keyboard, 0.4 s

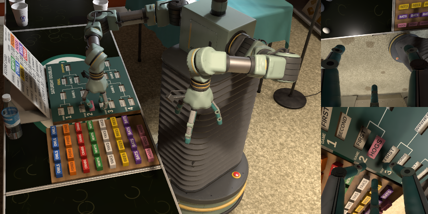R -221 1163 1436, -1 100 -1, 96 1 27, 44, tips 0 -30 146, 26 15 147, -26 16 146. L 152 885 1013, 0 100 0, -65 0 76, 142, tips 0 82 147, 71 -41 147, -71 -41 147. Base. Camera 1928, 3 63 78, 100 -5 0

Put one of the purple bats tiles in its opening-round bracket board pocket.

R> d56 s79 L> f1 s1
